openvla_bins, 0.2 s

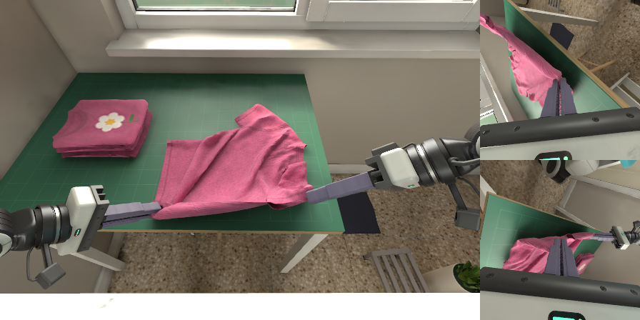R 148 72 438, -71 36 61, -69 -13 -72, 3. L -200 114 512, 61 4 79, -53 77 36, 4. Base. Head 0 55. Camera 1293, 0 -57 -82

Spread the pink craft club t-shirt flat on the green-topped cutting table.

128 130 128 128 128 128 0 128 128 128 128 128 128 0 128 128 128 128 128
